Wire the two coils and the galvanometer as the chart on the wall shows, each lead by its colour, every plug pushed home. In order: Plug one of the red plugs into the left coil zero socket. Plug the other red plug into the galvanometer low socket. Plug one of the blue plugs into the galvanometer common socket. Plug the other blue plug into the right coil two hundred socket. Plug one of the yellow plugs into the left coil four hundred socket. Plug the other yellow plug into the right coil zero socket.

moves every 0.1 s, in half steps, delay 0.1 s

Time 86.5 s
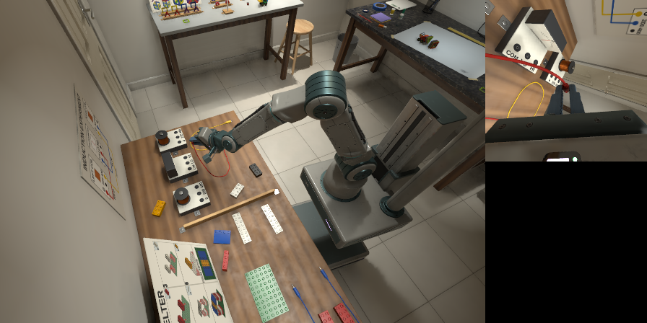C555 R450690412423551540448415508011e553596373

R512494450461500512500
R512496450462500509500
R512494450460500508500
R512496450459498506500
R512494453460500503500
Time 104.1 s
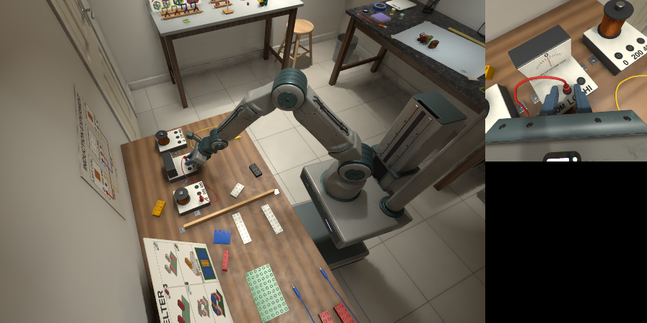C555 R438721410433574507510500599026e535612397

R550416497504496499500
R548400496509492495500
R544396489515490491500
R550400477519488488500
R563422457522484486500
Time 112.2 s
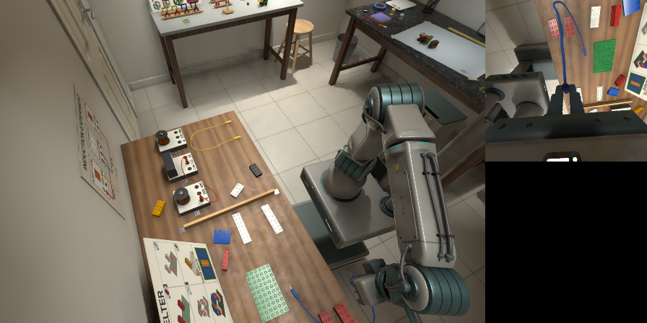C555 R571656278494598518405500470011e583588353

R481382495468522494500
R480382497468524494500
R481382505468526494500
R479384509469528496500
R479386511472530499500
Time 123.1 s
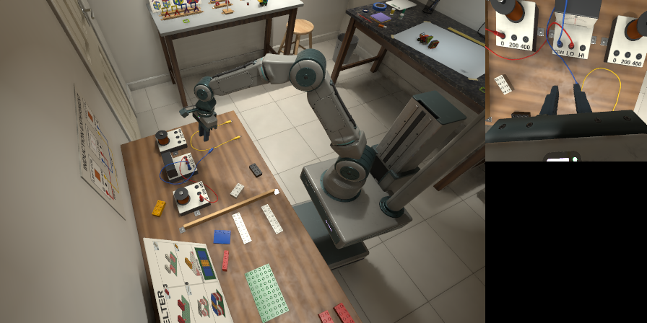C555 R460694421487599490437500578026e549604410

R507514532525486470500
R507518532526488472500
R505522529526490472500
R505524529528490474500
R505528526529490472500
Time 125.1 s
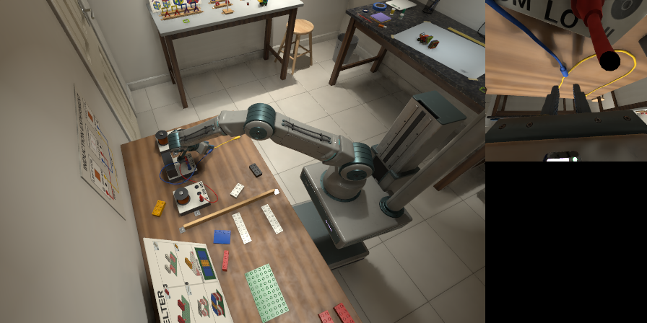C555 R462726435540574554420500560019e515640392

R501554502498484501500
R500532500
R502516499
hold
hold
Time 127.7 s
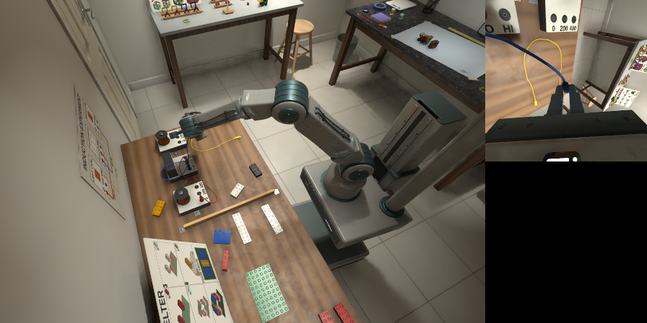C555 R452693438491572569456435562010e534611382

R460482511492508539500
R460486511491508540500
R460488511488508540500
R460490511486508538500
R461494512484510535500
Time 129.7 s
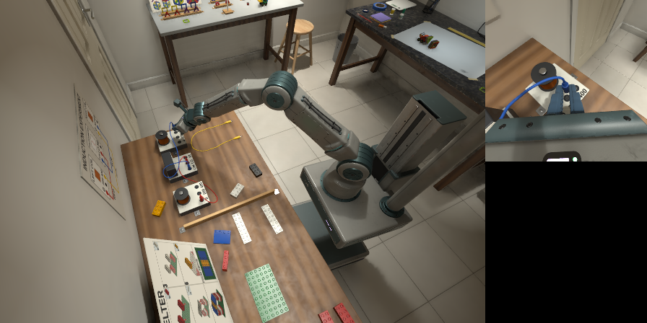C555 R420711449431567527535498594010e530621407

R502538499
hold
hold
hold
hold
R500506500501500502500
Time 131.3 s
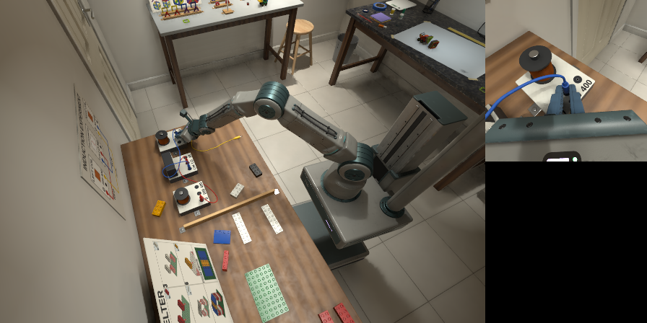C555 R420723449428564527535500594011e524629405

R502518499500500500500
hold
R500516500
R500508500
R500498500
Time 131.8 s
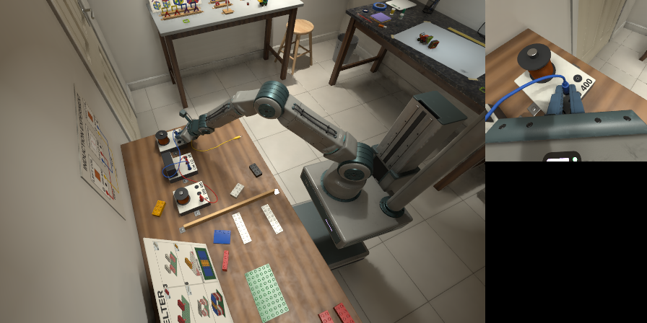C555 R420723449428564527535500594011e524629406

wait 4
R500496500
hold
hold
R500496500500500500515
hold
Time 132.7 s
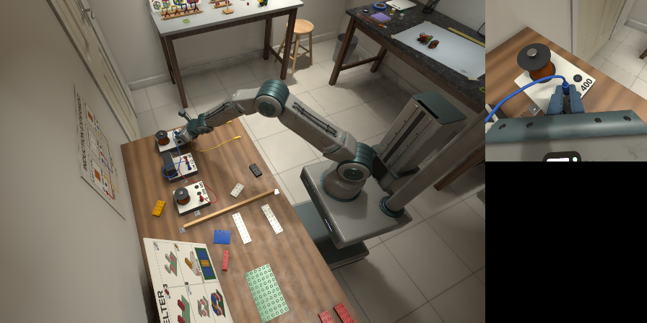C555 R420723449430566527535500594011e525629407

hold
hold
hold
R502498499
R515488493
R538460484
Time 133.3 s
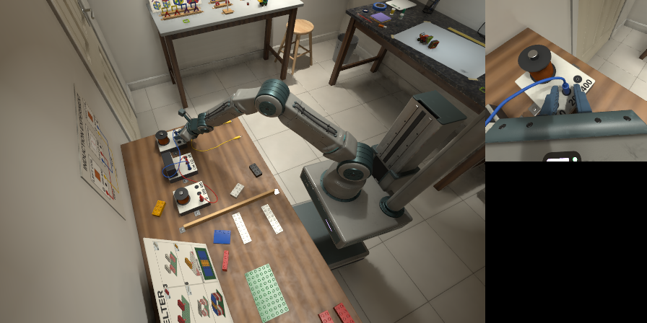C555 R420723449430566527535500594026e525629407

R553426480502500493500
R549406482507500482500
R541406488511500471500
R540414492512498463500e550450502
R544430499512498460500e540464509
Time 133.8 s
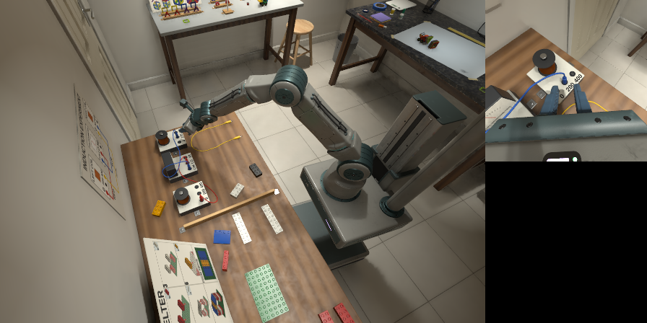C555 R432704445439573530535491593026e535613402

R555448506511498459500e532474508
R560468506508496458500e522482506
R563480507505494458500e517488509
R563488510504492459500e511494511
R563494510503490458500
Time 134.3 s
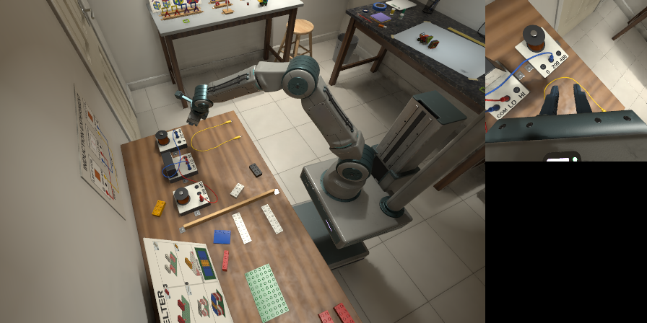C555 R446693446465587535525473593026e543606404

R560496509498486458500
R559500510497484460500
R559502510498482461500
R559504510499480463500
R557504509499480463500
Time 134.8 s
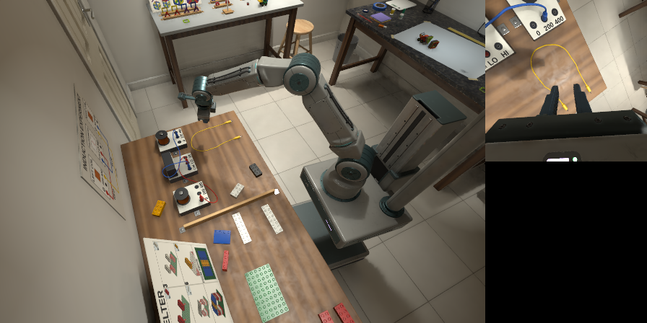C555 R461693449492595532502468595026e545607407

R557504512502480463500
R554504511505480464500
R556504510505482464500
R556508510505484461500
R557512509502488460500
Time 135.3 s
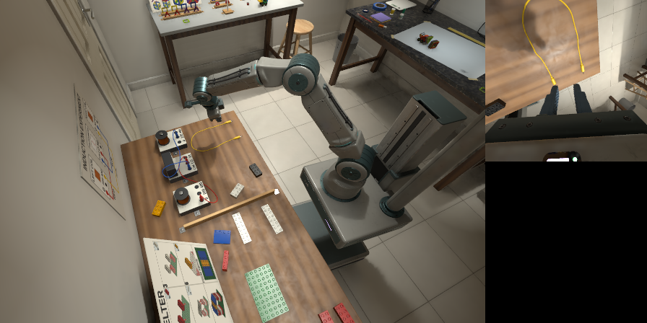C555 R475694451516592535476470592026e544607408

R556518507501490459500
R556524510501492459500
R552536508498492458500
R546546507494496459500e466544521
R538560506491498459500
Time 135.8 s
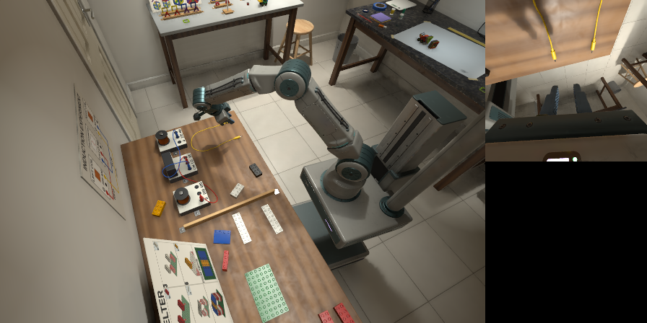C555 R488700453544581537459481589026e539612409

R525578506489500460500
R512588503492498466500
R503586500495500476500
R500564500497500490500
R502532499499500496500
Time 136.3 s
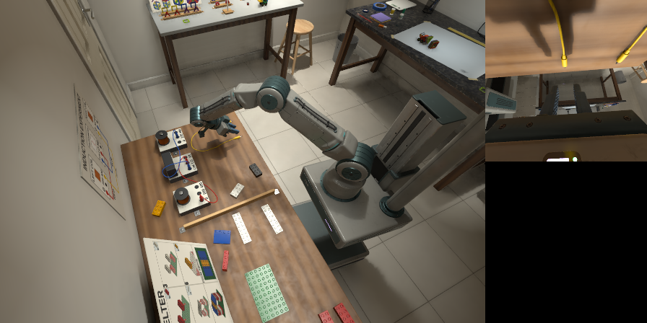C555 R493720454565568532456500590026e527631414

hold
R500500500
hold
R500504500
R504522502500502500500
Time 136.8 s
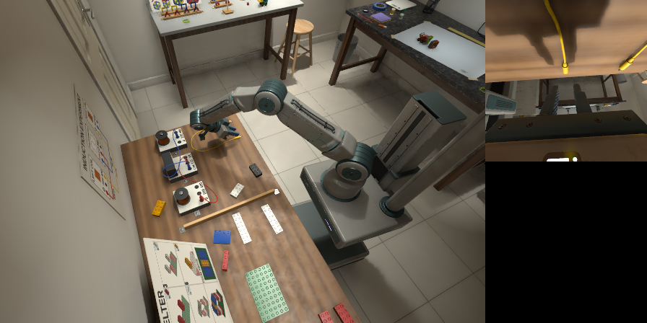C555 R493722455566568533456500590026e525634415

R506544505500504500500
R505554506500504500500
R502546503
R502526499
R500510500
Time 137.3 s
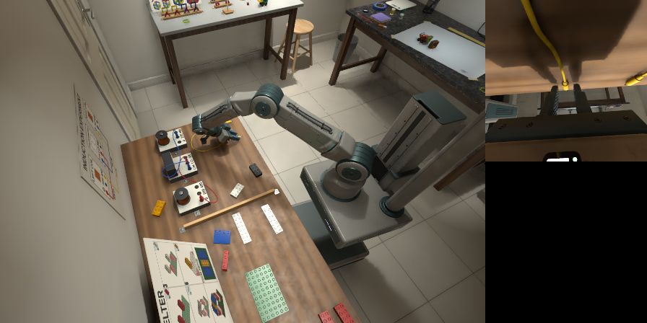C555 R494732455567568531458500591026e523640416

hold
R500500500
hold
R500500500498502501474
hold
R500500500500500500500
hold
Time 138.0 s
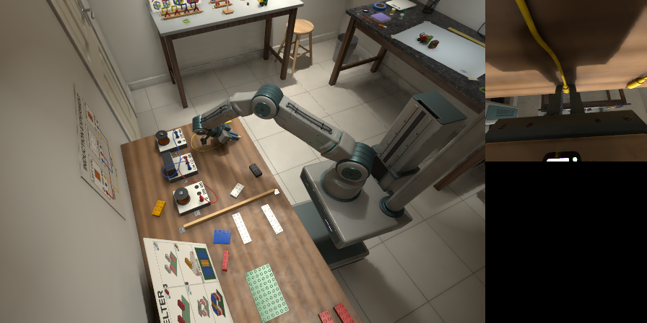C555 R494733455567568530458500591011e522640417

R500484500
R501456502
R500424500502500506500e529444498
R500402497504498515500
R499390496504496522500
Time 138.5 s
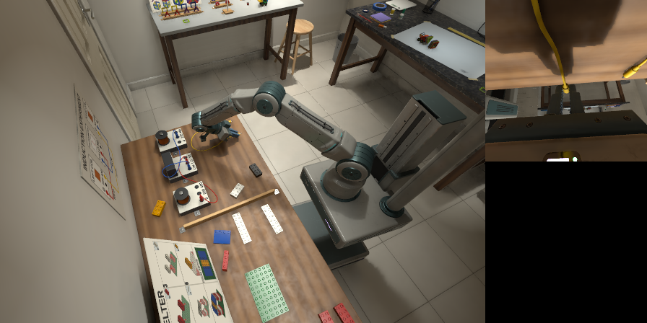C555 R494725455566569531458499591011e525635416

R496386488506496528500
R486392473507496532500
R475400454508494537500
R465418438504494538500
R459438428499496538500
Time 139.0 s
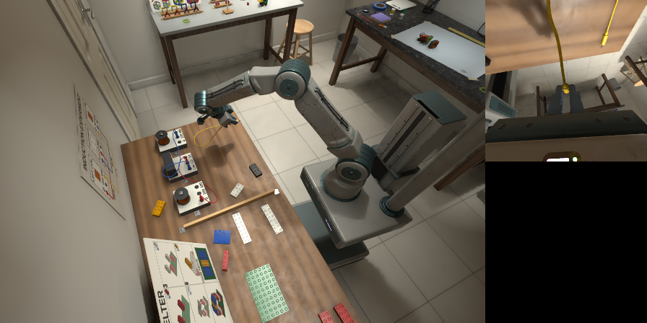C555 R491698450545581538456483588011e540610408

R456460423495500539500
R455476421493500540500
R456486423491500540500
R457492425485500539500
R458494426484504538500
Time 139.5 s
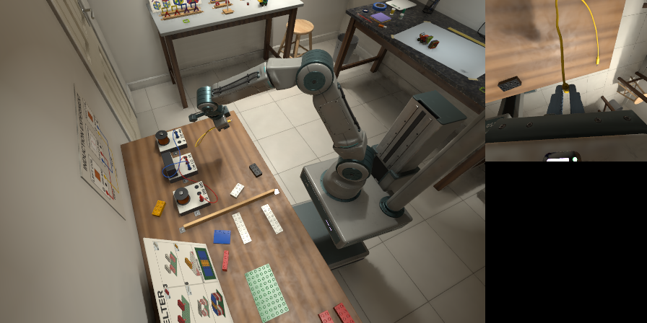C555 R481688431515593535463472589011e552599399

R459494428484506538500
R458494426484506538500
R459494428485506539500
R458494426488504540500
R459494423488504540500
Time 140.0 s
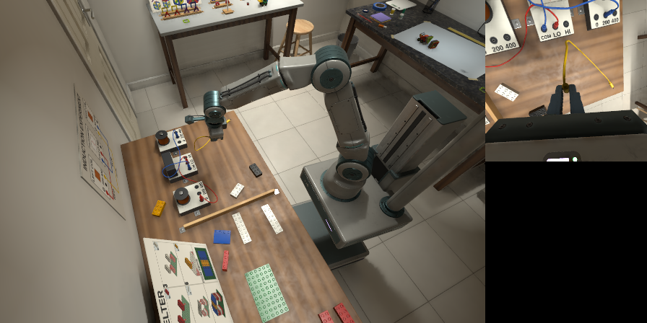C555 R470687413484596522476474594011e559593395

R457496422486502538500
R457500422484500538500e514492489
R456508420481498537500
R453520420476498534500
R455544426473496531500
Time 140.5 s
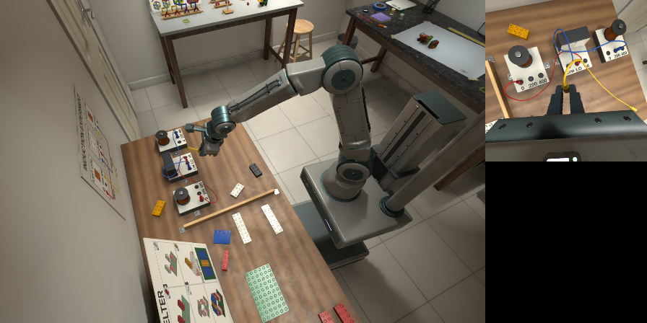C555 R460686393454588511485480597011e563591390

R462576438472496526500
R477598460475496524500
R491604479480496520500
R499596496487496513500
R502580503
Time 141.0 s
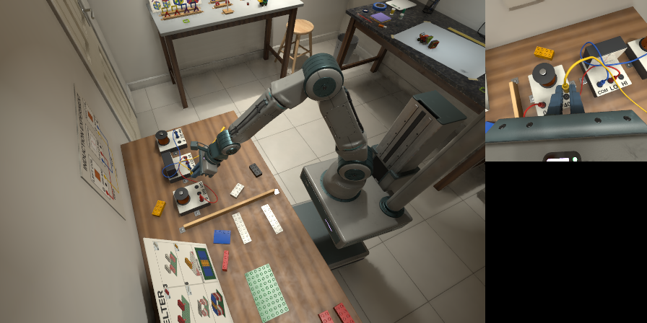C555 R452704380435576492485498599011e551597390

R501554502498500501500
R502526499
hold
hold
hold
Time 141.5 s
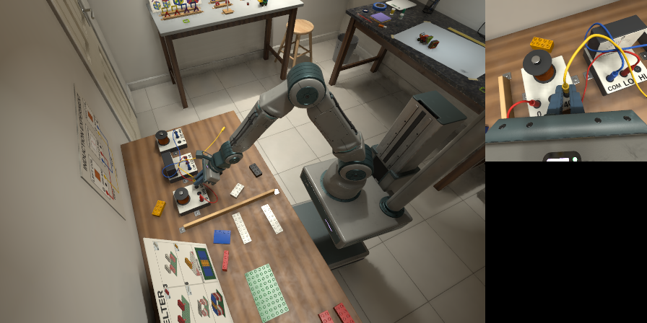C555 R452716380433574489484500599011e544602390

hold
R503508500500500503500
R504516499499500506500
R504522499
R500518500
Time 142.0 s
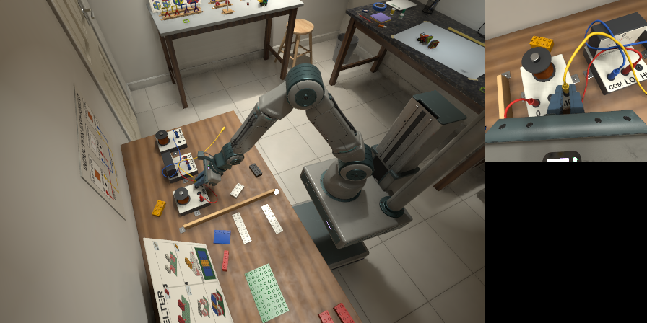C555 R452718380432572489484500599011e543603389

R501518502
R501518502500500503500
R503522500499500506500
R503524500499500506500
R500520500501500494500
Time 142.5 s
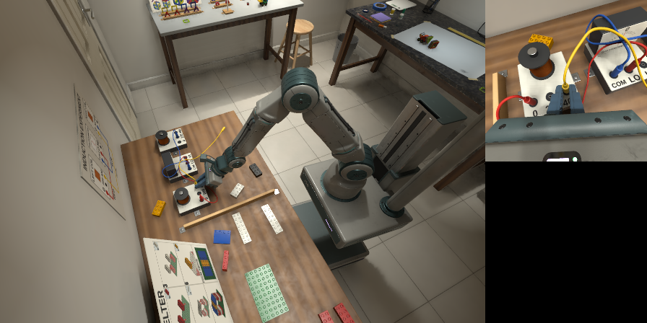C555 R453721380429569488484500599011e540605388

R497522500504500482500
R498524501502500486500
R501518502500500500500
R503516500
hold
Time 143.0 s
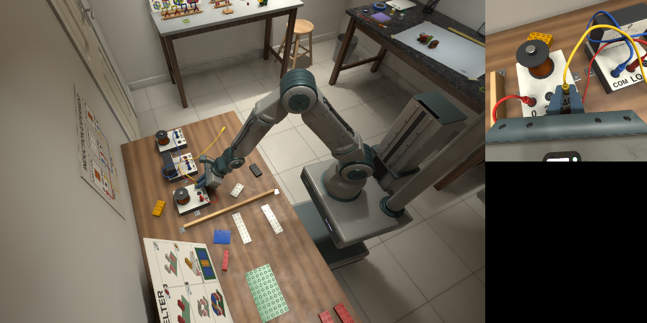C555 R452723380430570488484500599011e539606388

R503506500501500494500
R501498502
R503496500
hold
hold
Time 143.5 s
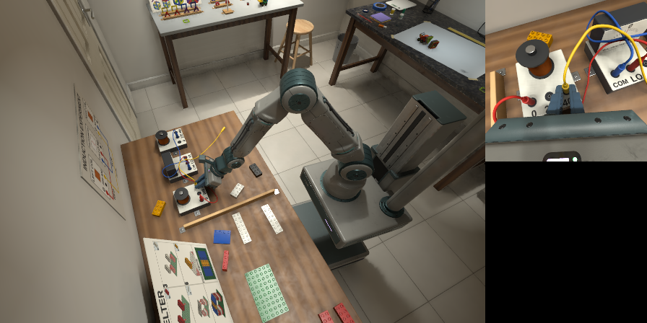C555 R452723380431572489484500599011e539606388

R503496500499500498515
hold
hold
hold
R512484503
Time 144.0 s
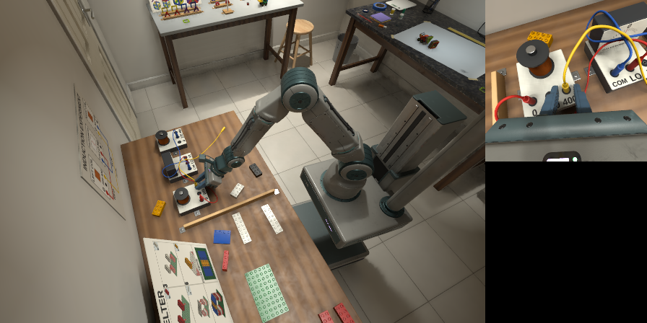C555 R453722380432572488484500599026e540606389

R535454506
R550422509505500496500
R549402508511498491500
R538396516519498483500
R531400534526498478500
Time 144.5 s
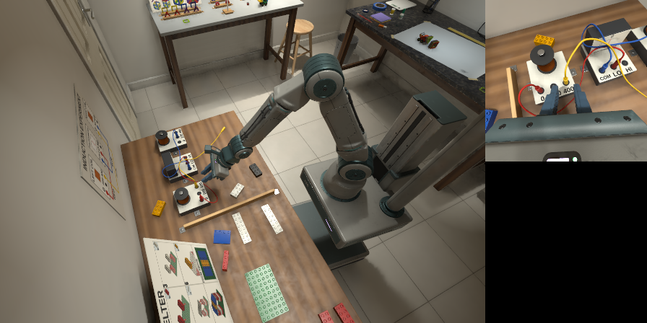C555 R462707381434575491483496598026e553596389

R527418558529496472500
R524448577531496471500
R521474590527494469500
R518488589526490468500
R516496589522488466500
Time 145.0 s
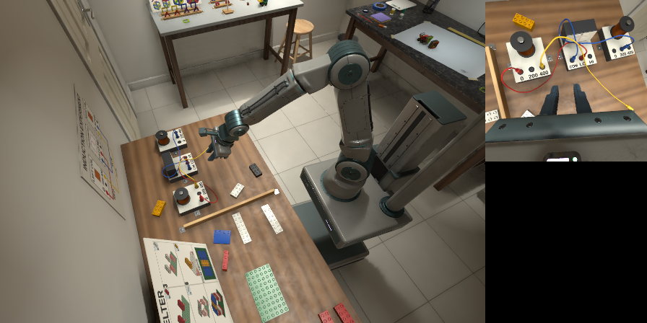C555 R468692398454588509476478595026e568589393

R513502583519486465500
R512504581519484465500
R512504581517480467500
R511504580518478468500
R513506579518478471500
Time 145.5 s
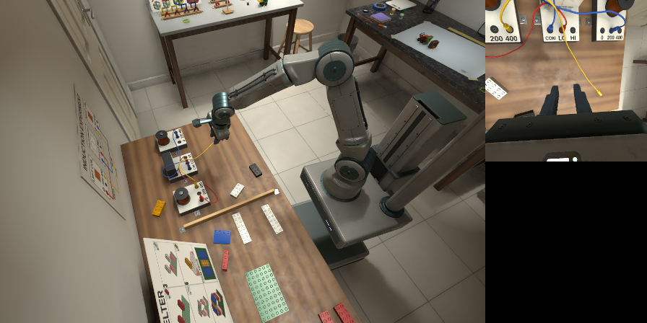C555 R471692419479596519455473585026e562593402

R511504577522478473500
R511504577523478475500
R511504577525480473500
R511504577526482472500e471524518
R510504578525486470500
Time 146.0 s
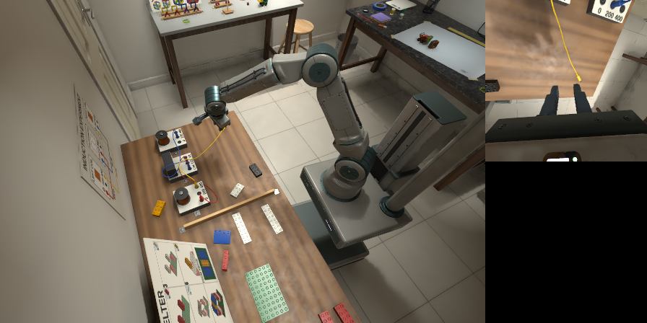C555 R474693439496593536434471569026e555599407

R512506581524490469500
R513510583522492466500
R512516584520492464500
R511532583519494463500
R511550580516496462500
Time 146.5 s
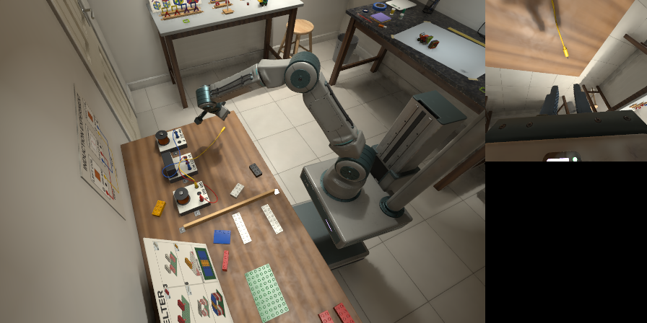C555 R477696459518583553421481558026e545607412

R510570565514498462500
R507590545512498463500
R503600523511498471500e438592515
R498594507507500482500
R501566502
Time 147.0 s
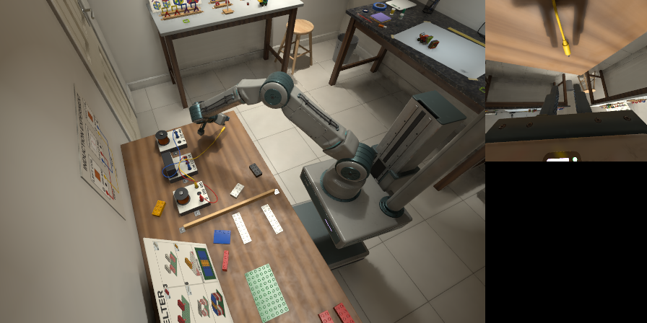C555 R479716471540568561417499555026e529628417

R502534499500500497500
hold
hold
hold
R485518494500488500500
R473538488500478500500
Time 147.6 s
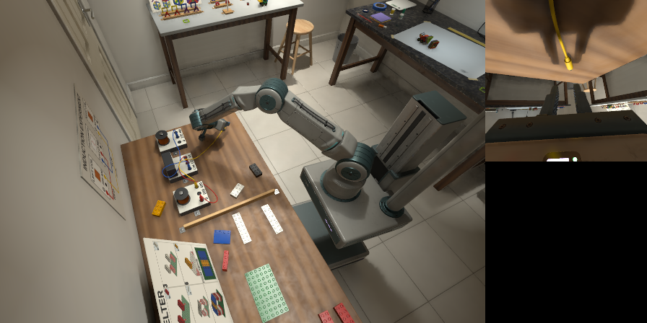C555 R479722472541567562417500555026e526635417

R477554487500478500500
R491550495500488500500
R499532498
R497512500501498502500
hold
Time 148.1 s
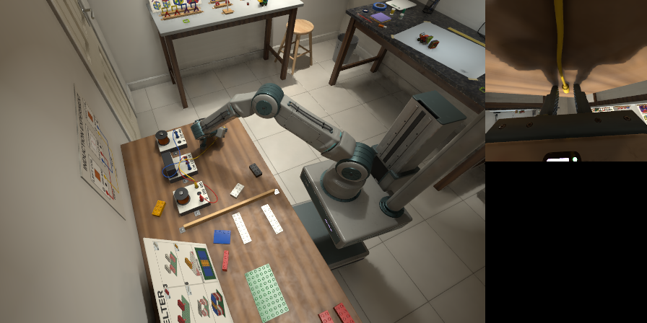C555 R475733470534567566411501545025e523639416

hold
R500500500498500501475
hold
hold
hold
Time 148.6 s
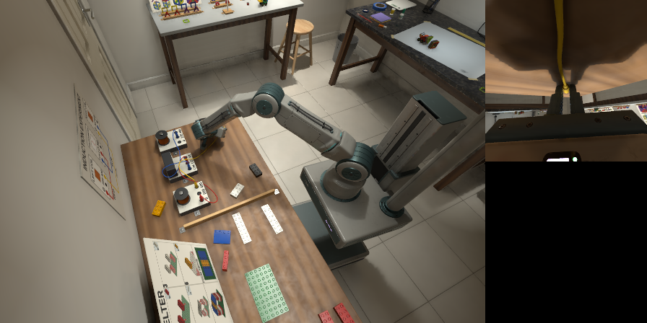C555 R475733470533567567410500544011e523638416

R500496500
R500472500
R500442500501500502500
R500414500505502514500
R500404500508506527500e543422490
R496406498511508537500e547422486
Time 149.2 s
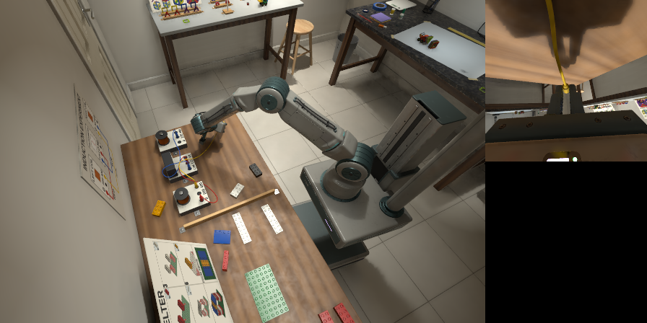C555 R475720470529567568411494545011e526632415

R495416496512510539500e545430483
R487428493509510538500
R480432490506508538500
R475440487505508539500
R471446482503510540500
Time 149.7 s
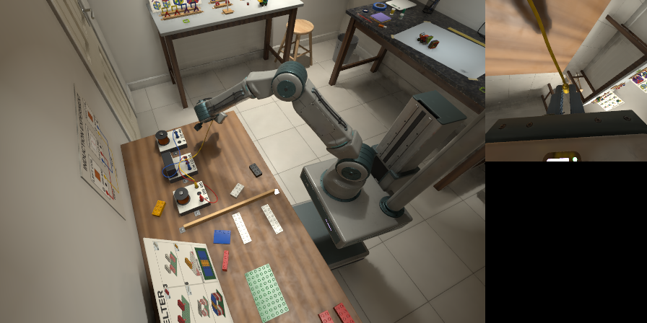C555 R472701468512569571422462550011e537615410

R465456477501510540500
R460464475499508541500
R458472475498508540500
R458476475495510539500
R456482476492510539500
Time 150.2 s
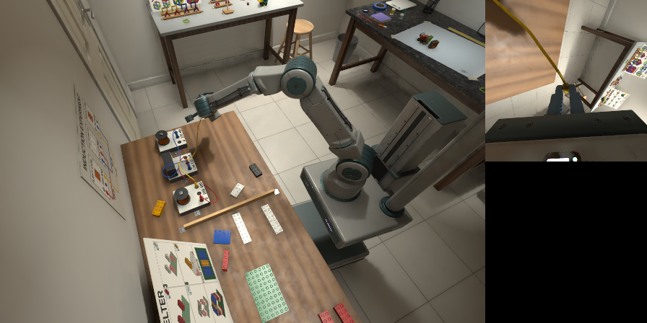C555 R463691462493570571444438556011e542608405

R458486475491510540500
R459490473489510539500
R458492475486510538500
R458494475485510537500e505498504
R459494476482510536500
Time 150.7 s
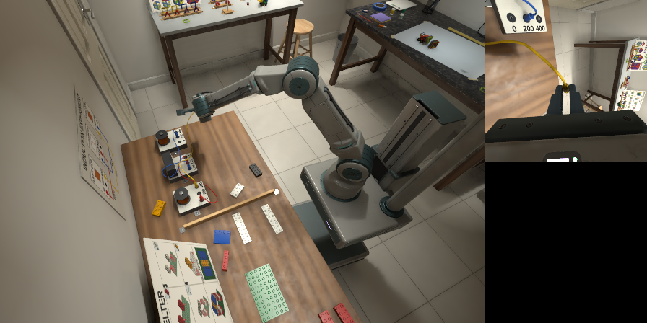C555 R452688456475571566473430566011e543606403

R459494476480510536500
R459494476478510534500
R458496475477510533500
R456498476476510531500
R456500476473510531500
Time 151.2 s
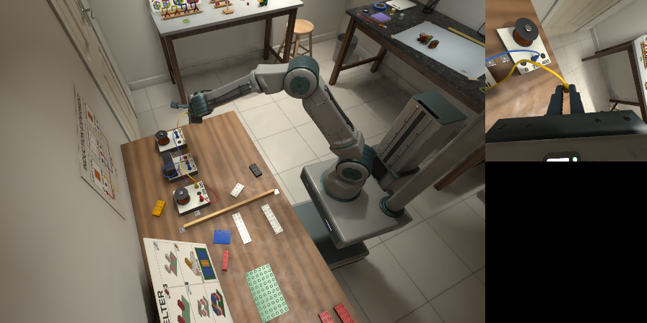C555 R441687450460573556499439579011e543606404

R457504477472512529500
R457510477471512528500
R455516477470512523500
R456524479470512523500
R461538479467512523500
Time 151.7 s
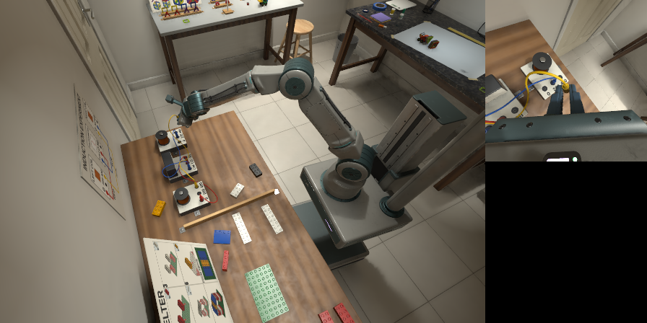C555 R430689444448574542520463591011e541609406

R468554484466512521500
R477566490465512517500
R486582498467510516500
R497588502471510515500
R502582503482506509500
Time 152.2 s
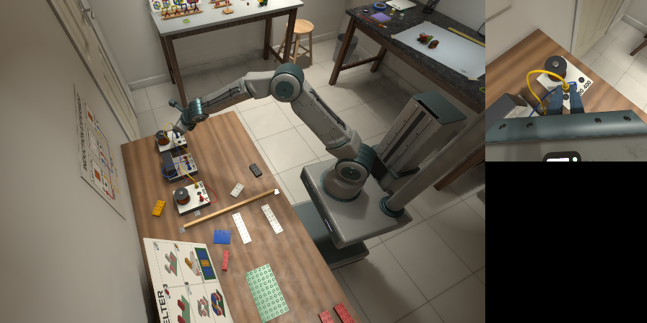C555 R424705441439575526533494594011e536617412

R502566499
R499538498
hold
hold
hold
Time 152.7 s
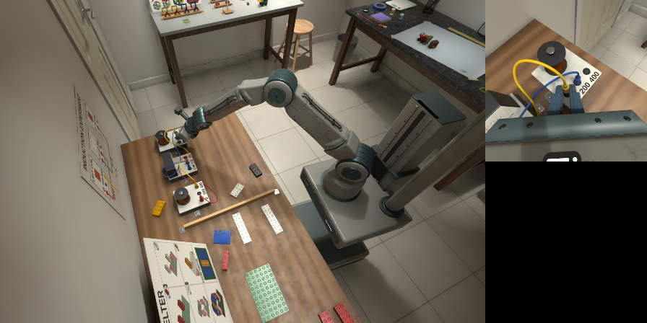C555 R424716441438575523535500594011e531623412

hold
hold
R503508500502500503500
R504516499504500505500
R503520498
R502518499
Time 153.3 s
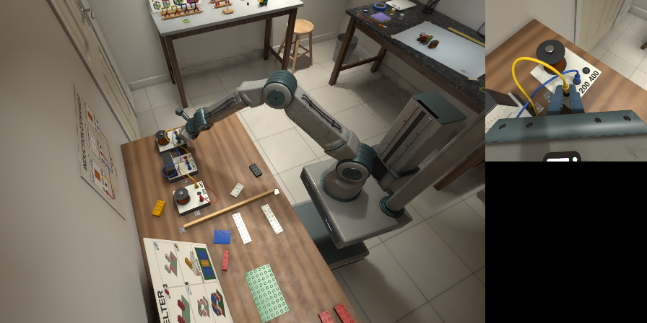C555 R424718441436573524535500594011e530622409

R501520502
R502522499501500502500
R503526498502500503500
R504526499504500505500
R502524499499500496500
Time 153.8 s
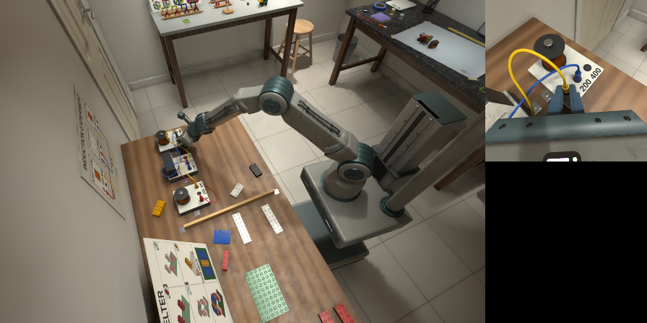C555 R424721441434571525535500594011e526624403

R500526500495502484500
R500528500495500486500
R503524500499500498500
hold
R503516500
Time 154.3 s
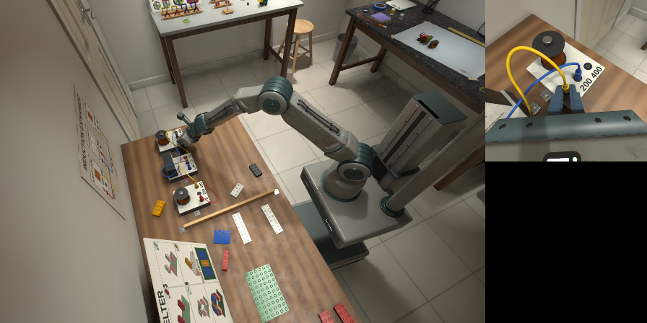C555 R424723441435572525535499594011e526625404

R502508499
R502500499
R502498499
hold
hold
